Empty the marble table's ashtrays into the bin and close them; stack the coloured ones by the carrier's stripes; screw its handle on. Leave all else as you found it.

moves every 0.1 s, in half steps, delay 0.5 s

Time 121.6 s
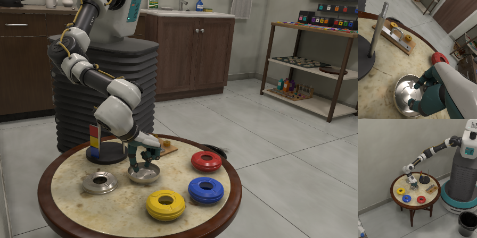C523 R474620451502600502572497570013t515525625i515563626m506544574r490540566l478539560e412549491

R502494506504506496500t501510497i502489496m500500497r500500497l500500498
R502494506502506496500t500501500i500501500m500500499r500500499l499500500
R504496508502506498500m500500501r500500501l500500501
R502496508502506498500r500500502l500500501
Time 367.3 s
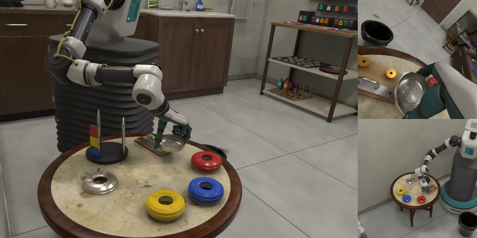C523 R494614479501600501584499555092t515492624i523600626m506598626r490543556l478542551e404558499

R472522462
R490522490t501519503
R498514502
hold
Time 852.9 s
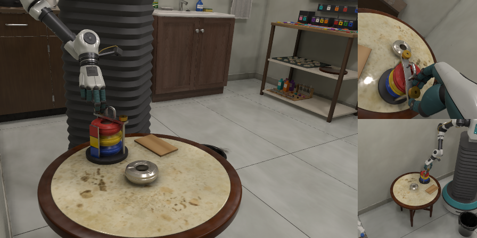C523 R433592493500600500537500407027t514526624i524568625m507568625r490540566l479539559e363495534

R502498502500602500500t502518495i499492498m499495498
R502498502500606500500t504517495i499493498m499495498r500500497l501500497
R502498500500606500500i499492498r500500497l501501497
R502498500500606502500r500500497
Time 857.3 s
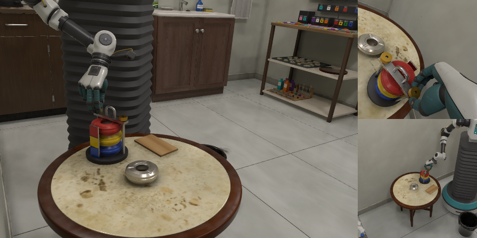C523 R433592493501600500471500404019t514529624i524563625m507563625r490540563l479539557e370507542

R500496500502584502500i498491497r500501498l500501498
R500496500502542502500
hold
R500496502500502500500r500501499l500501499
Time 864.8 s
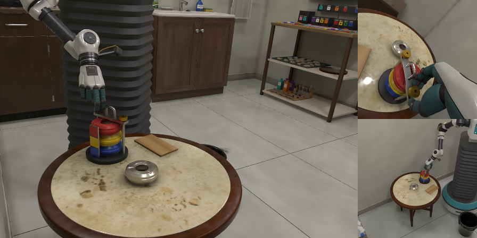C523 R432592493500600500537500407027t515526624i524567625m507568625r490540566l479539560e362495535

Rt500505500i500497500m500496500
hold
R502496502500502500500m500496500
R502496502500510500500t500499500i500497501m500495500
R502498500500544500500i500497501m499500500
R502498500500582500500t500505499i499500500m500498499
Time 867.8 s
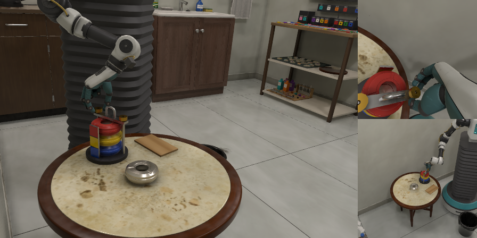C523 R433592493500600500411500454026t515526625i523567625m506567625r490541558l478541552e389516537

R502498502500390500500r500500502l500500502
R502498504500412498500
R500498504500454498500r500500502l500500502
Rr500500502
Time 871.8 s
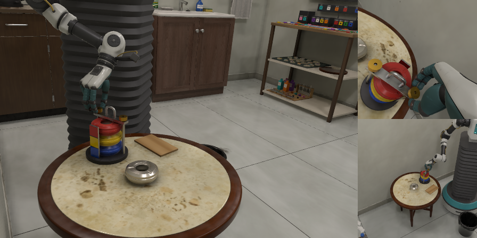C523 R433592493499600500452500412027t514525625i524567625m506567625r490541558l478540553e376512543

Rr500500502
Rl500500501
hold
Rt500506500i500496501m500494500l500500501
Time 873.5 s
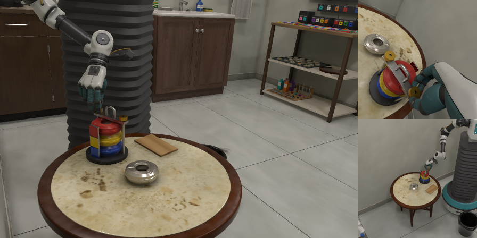C523 R432592493500600500480500402018t514530624i524564625m506562625r491540563l479539557e370507542

R502496498500584502500r500501498l500501498
R500494500500544500500
R500494500500514500500
Rr499501499l500501499
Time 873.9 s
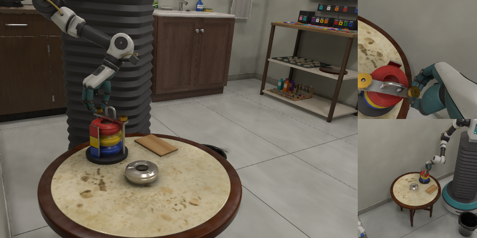C523 R433592493501600500418500443018t514530624i524564625m506562625r490540560l479539554e385516540

hold
Rt503511497i499494498m500496498r500501499
R500496500500504500500t501504499i500498499m500499499r501500500
R500496500500500500500t500499500i500501500m500501500l500499501
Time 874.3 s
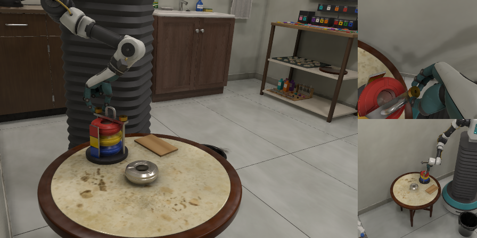C523 R433592493500600499400500494018t514530624i524564625m506563625r490542557l479540552e393515532

R500496500500464500500t500497500i500503500m500503500r500499501
R500496500500420500500t501497500i500504500m500504500
R500498502500396500500
R500498502500392500500t500499500
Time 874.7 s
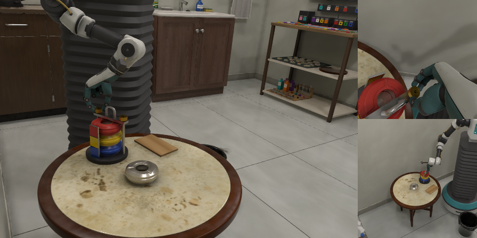C523 R433592493500600500400500496018t514530624i524564625m506562625r490542556l478541551e394515532

R502498502500392500500m500501500r500500501l501500501
R502498502498390500500m500501500
R502498502498390498500r500500502l501500502
R500498502500392498500i500499500r500500503l501499502
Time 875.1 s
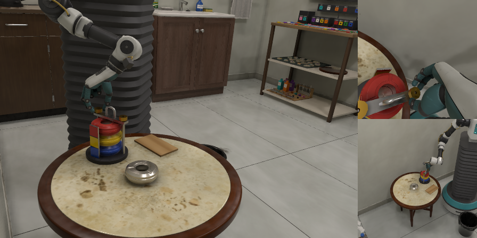C523 R433592493500600500408500462025t514527624i524567625m506566625r490542557l478540552e390516535

R502498502500390500500t501500500r500500503l501498503
R502498504500398500500r500500503l500499502
R502498504502434498500l500500502
R500498504502474498500r500500502
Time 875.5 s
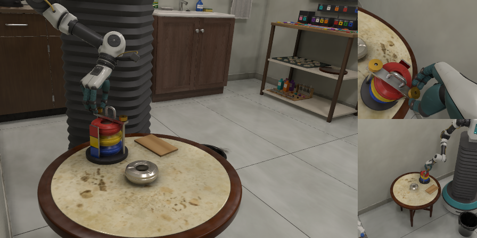C523 R433592493499600500452500412027t514526624i524569625m506568625r490542558l479540553e376512543

Rr500500502l500500502
hold
Rr499500502l500500502
Rt500505500i499495500m500495500r500499503l500501502
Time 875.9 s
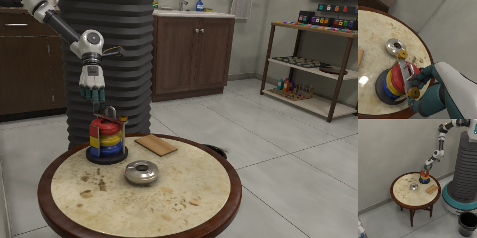C523 R433592493499600499532500405027t515526624i524568625m506568625r490541562l479538556e364498537

Rr500499502
R502496500500502500500i500495500m500495500
R502496500500504500500t500501500i500499500m500499500
R502498500500526500500t500506498i500497499m500497498r500500499l501500499
R502498500500564500500t501513496i499495498m500495497r500500497l501500497
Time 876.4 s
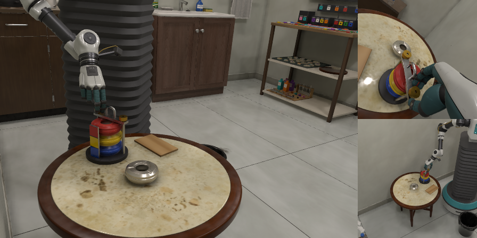C523 R433592493500600500537500407027t515526624i524568625m506568625r490541564l479538558e362495535

R502498502500594500500t502517495i499493498m500493497
R502498502500604502500m500495498r500500497
R502496500500606502500m500494498r500500497l500500498
R502496500500606502500i498493498l500500498
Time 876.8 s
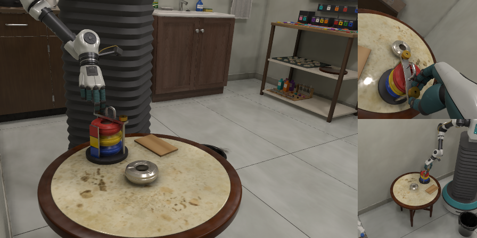C523 R433592493500600500536500407021t515528625i524564626m506565626r490541566l478539560e363495535

R502496500500606502500r500500497l501501498
R502498500500606502500r500500497l501501498
R500496500500606502500
R500496500500606502500t504515496r500501497l500500498
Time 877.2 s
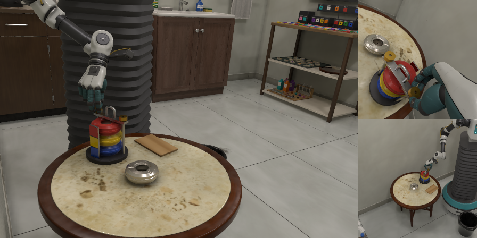C523 R433592493501600500480500402018t514530624i524563625m506564624r490540563l479539557e370507542

R500496500500584502500
R500496500500542500500
R500496500500514500500r499501499l500501499
hold
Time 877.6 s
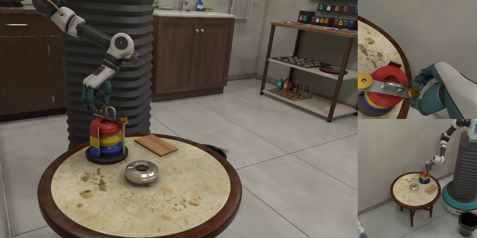C523 R433592493501600500418500442018t514530624i524563625m506564625r490540560l479540554e385516540

hold
Rr500501499l500501499
hold
R500496502
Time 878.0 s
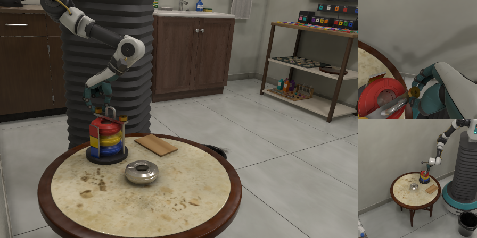C523 R433592493500600499400500495018t515530624i524563625m506564625r491541557l479540552e393515532

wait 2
R498496502500504500500t501508498i499496499m500497499
R500496502500500500500t499500500i500499500m500501500
R500496500500464500500t500498500i500502500m500502500
R500496502500420500500t500497500i500504500m500504500
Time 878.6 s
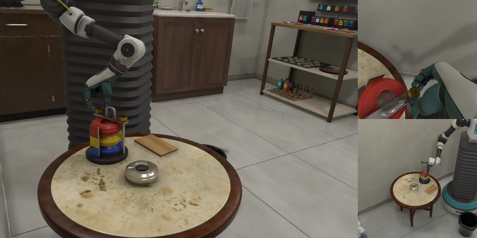C523 R433592493500600499400500496019t515530624i524563625m506563625r490542556l478542551e394515532

R500498502500398500500
R500498504500390500500m500501500
R500498502500390500500
R502498500498390500500m500500501r500500503l500499503
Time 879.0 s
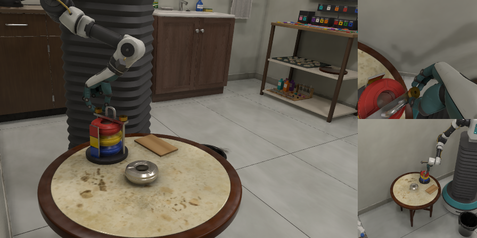C523 R433592493500600500400500494021t515528625i524564625m506564625r490542556l478542551e393515531

R502498500498390500500m500501500r500499504
R502496502500390500500r500499503
R502496502500390500500r500500502l500500502
R504496502500398498500r500500502
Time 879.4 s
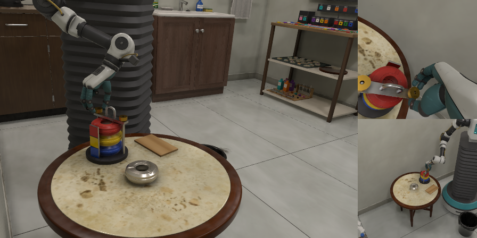C523 R432592493500600500429500430026t515526624i524567625m506567625r490542556l478542551e384515540

R502498504500434498500l501498503
Rr500500502l501498503
Rr500500502l501498503
Rr500500502l500500502
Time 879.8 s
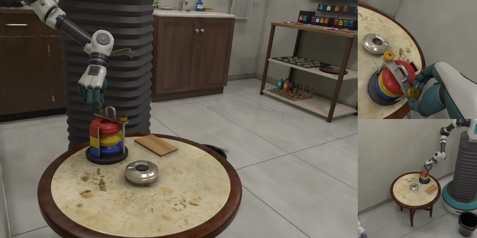C523 R432592493499600500489500401027t515526624i524568625m506568625r490542559l478541554e368505541

Rr500500502l500500502
Rr500500502
hold
R504498500r500499501
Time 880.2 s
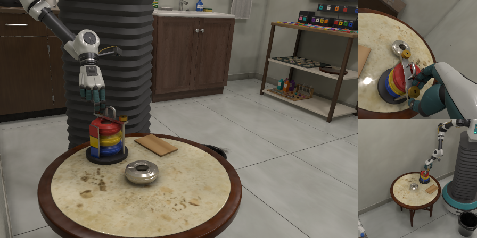C523 R432592493500600500537500407027t515526624i524568625m506568625r490542562l479539557e362495535

Rr500499501
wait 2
Rt500505500i500495500m500496501
hold
R502498502500502500500t500505500i500495500m500496500
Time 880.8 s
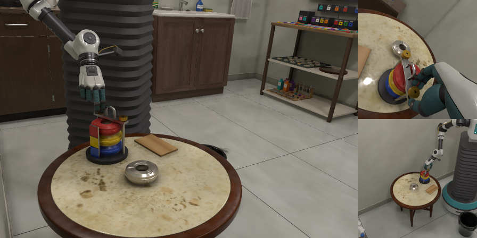C523 R432592493500600500537500407027t515526624i524568625m506568625r490541565l479539559e362495535

R502498502500510500500t500502500i500499500m500499500
R502498500500544500500t501507498i499497499m500497499
R502498500500580500500t502513496i499494498m500494498r500500497l501500497
R502498502500602500500t502518495i499493498m500493497
R502496502500606502500
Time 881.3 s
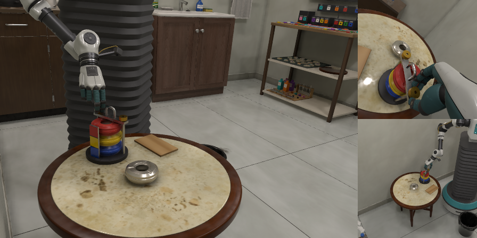C523 R433592493500600500536500407022t515528625i524564626m506565626r490540565l479539559e363495535

R502496500500606502500i499492498m499492497r500500497l501500497
R502496500500606502500
R500496500500606502500t503516495r500500497
R500496502500606502500r500500497l500500498
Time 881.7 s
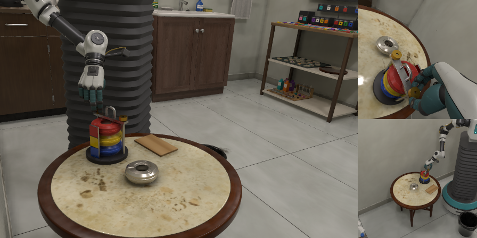C523 R433592493501600500499500400019t514529624i524563625m506564625r490541564l479539558e365501539

R500496502502608500500
R500496502502600500500
R502496500502564502500r499501498l500501499
R502496502500526502500
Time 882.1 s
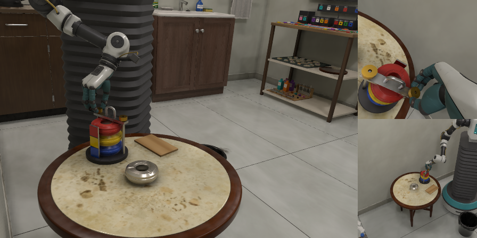C523 R433592493501600500438500422018t514529624i524562625m506564625r490540561l479539555e379514542

R500496502
Rr500501499l500501499
hold
hold
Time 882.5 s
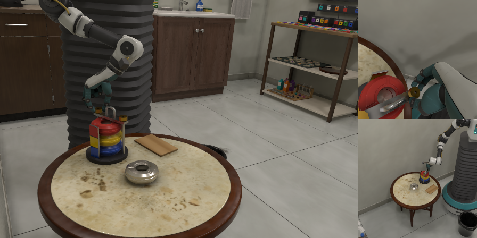C523 R433592493501600500400501491018t514529624i524562625m506564625r491540558l479539553e392515533

Rt503516495r500501499l500501499
R500496502
hold
hold
R500496502500504500500t501508498i499496499m500496499
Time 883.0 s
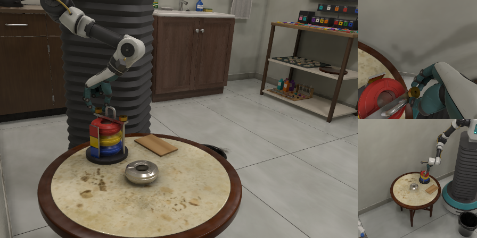C523 R433592493500600500400500496018t514529624i524562625m506563625r490542557l478541552e394515531

R500496502500500500500t499500500i500500501m500500501
R500496502500464500500t500498500i500502500m500502500
R500496502500422500500t500496500i500504500m500504500
R500498504500396500500i500504499m500504499
R500498502500390500500
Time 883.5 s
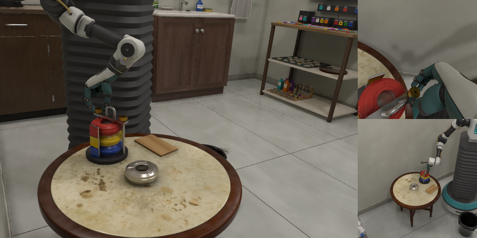C523 R433592493500600500400500496018t515529624i524562625m506563625r490542556l478542551e393515531

R500496502498390500500t500500499i500502500r500500503l500499503
R502496500498390500500t500501500r500499503
R502498502500390500500r500498507l501498506
R502498500500390500500r500500504l501499503
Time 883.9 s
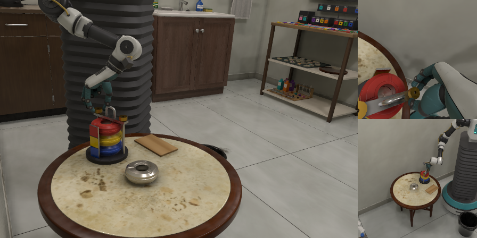C523 R433592493500600500407500463025t515526625i524565626m506566626r490542556l478542551e390516535

R504496502500390498500m501500500r500499503l500500502
R504496502500396498500r500500502l500500502
R502498504500432498500
Rr500500502
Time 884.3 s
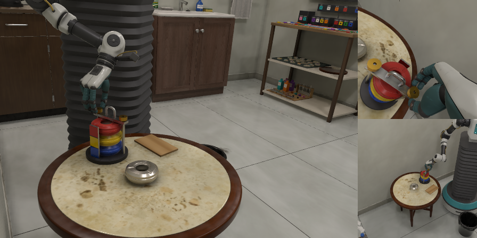C523 R432592493499600500460500408028t515525624i524568626m506568625r490542559l478541553e376511543

Rr500500502l500500502
hold
Rr500500502
Rl501499501
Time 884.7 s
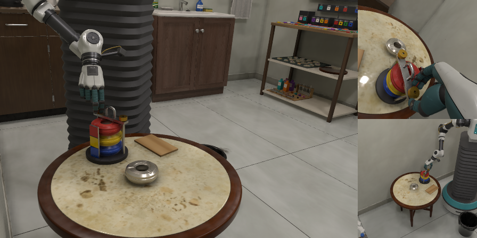C523 R432592493499600500532500405027t515526625i524568626m507568625r490541563l478540557e363497537

hold
R504496498
hold
hold
R502498502
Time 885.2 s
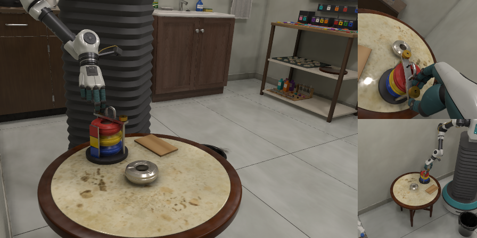C523 R432592493500600500537500407027t515526625i524568626m507568625r490541566l478540559e362495535

hold
hold
Rt500506500i500494500m500495500
hold
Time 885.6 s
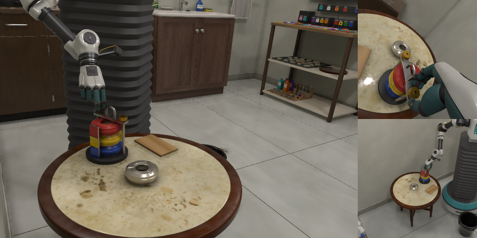C523 R433592493500600500537500407027t515526625i524568626m507568625r490541566l479539560e362495534

Ri499494500m500495500
Rt500502499i499498499m499500500
Rt501508498i499496499m499498499r500500499l500500499
Rt502514496i499493498m500495498r500500497l500500497
Rt502517495i499491497m500493497l501500497
Rr500500497
R502498500500522500500t502517495i499491497r500500497l501501497
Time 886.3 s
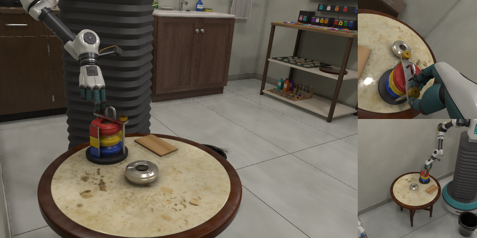C523 R433592493500600500537500407021t515528625i524564626m506564625r490541566l479539560e362495535

R502496500500562500500
R502496500500594500500r500500497
R502498500500606502500r500500497l500500498
R502496500500606502500
R502496500500608502500i498492498r500501497l500500498
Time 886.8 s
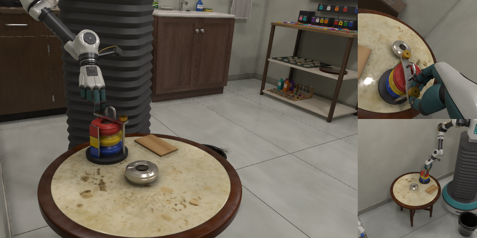C523 R433592493500600500536500407018t515529624i524563625m506563625r490540563l479539557e362495535

R502496500500608502500
R502496502500606502500
R500496502500608502500t504517495r499501498l500501499
R500496500500608502500
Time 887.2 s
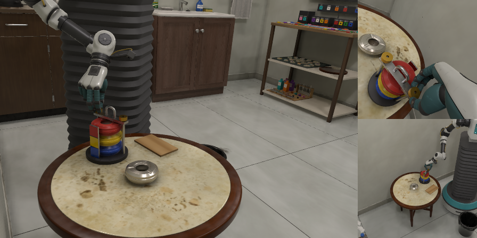C523 R433592493501600500472500404018t514529624i525563625m506563624r491540560l479540554e370506542

R500496500502586502500
R500496500502546502500
Rt505516495i498491497r500501499l500501499
R500496502
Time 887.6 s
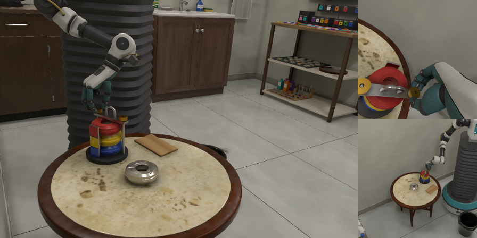C523 R433592493501600500419501441018t513530624i524563626m506563624r491541557l479540552e385515540

hold
hold
hold
hold
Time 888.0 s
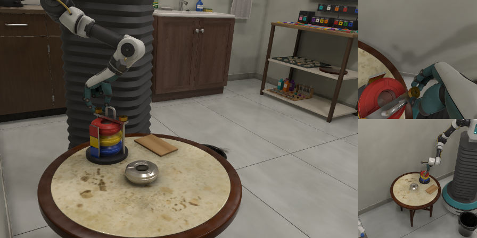C523 R433592493500600500400500495018t513530624i524563626m506563625r490542556l479541551e393515531

R498496502
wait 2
R500496502500506500500t502513497i499493498m500496499
R500496502500502500500t501504499i500498499m500499499
R500496502500470500500t500499500i500501500m500501500
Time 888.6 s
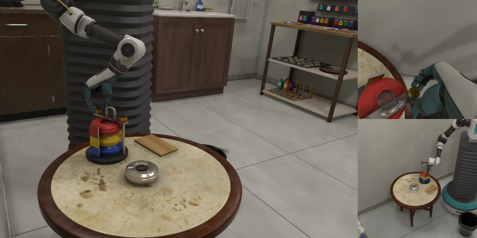C523 R433592493500600500400500495018t515530624i524563626m506563624r490543555l478542551e394515531

R500496502500432500500t500497500i500503500m500503500
R500496502498410500500t500497500i500504500m500504500
R500496502498406500500
R502498502498404500500i500503500m500501500
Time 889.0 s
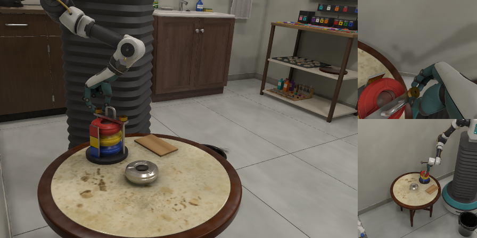C523 R433592493500600500400500496018t515529624i524563626m506563624r490543555l478542551e394515531

R502498500500404500500
R502498502500404500500r500499502l500499501
R502498500500404498500m500501501r500498506l501498505
R502498502500406498500i499499500r500499505l500499504
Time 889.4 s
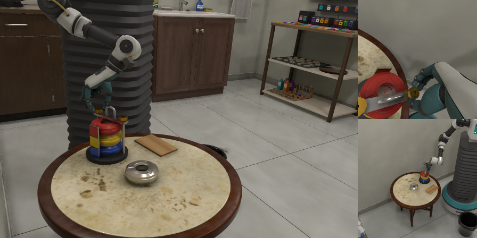C523 R432592493500600500409500459024t515526625i524566626m506565625r490543555l478542551e388516537

R502496502500412498500r500499503l501498504
R502498504500444498500m500501500r500499505l500499504
R502498502500476498500r500499505l501499504
Rl500501503
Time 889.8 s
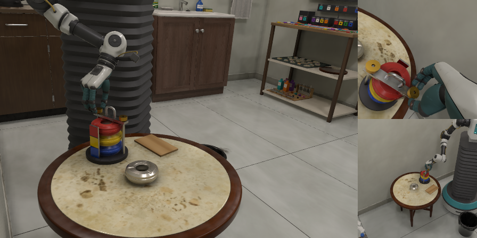C523 R432592493499600500455500411027t515525625i524569626m506566625r490542556l478542551e375511543

R504496500500500500500l500500502
Rr500500501l500500501
hold
Rt500506500i500495500m500495500
